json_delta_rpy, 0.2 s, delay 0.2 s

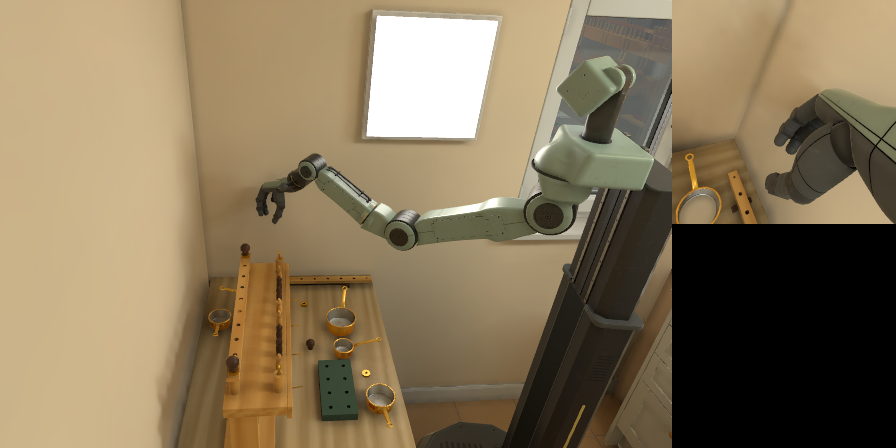R 848 -334 323, 18 6 -98, 76 -65 10, 38, tips 19 27 149, 31 85 150, 8 85 150, -13 49 80. Base. Camera 571 1096 1147, 3 -86 -51, -100 -7 5

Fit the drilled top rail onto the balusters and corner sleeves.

{"arm": {"position": {"x": -25.3, "y": -2.8, "z": -47.5}, "rotation": {"roll": 0.2, "pitch": 2.5, "yaw": -10.4}, "grip": 0.34}}
